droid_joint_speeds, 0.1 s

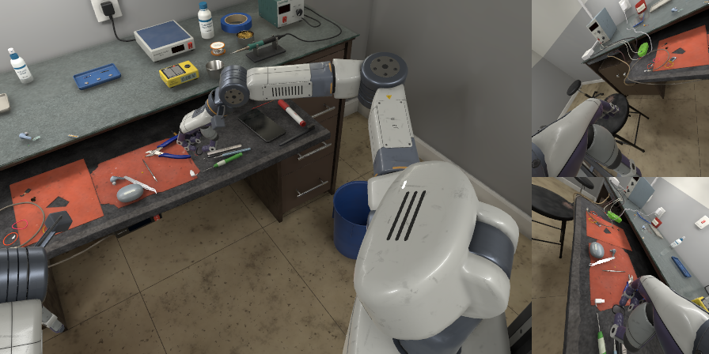R joints -31 108 32 97 98 -50 11, 563 -448 817, 3 0 -100, 99 14 3, 5, tips 18 32 106, 18 60 108, 7 44 69, -10 41 61, -21 40 55. L joints 94 23 -66 86 59 -97 55, 635 75 907, 0 0 -100, -100 0 0, 96, tips 15 12 123, 21 -106 124, 4 -106 125, -13 -107 122, -28 -104 102. Torso joints 427. Base. Camera 161 234 1503, 22 -66 -72, -96 -27 -5

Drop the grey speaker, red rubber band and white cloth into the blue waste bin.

[0.00, 0.00, 0.00, 0.00, 0.00, 0.00, 0.00, 0.98, 0.000, 0.000, 0.000, 0.000, 0.000, 0.000, 0.000, 0.000, 0.000, 0.000, 0.000, 0.000, 0.000, 0.000, 0.000, 0.00, 0.00, 0.00, 0.00, 0.00, 0.00, 0.00, 0.00, 0.000, 0.000, 0.000, 0.000, 0.000, 0.000, 0.000, 0.000, 0.000, 0.000, 0.000, 0.000, 0.000, 0.000, 0.000, 0.000, 0.000, 0.000, 0.00]
